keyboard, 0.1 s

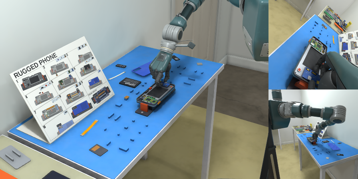R 97 759 1341, -1 100 -2, -57 -2 -82, 13, tips 17 27 107, 18 65 108, 6 45 63, -10 43 56, -22 42 50. Base. Camera 799, -2 50 86, 100 3 0

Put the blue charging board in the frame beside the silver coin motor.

> x1 thumb 0 -2 1 index 0 3 1
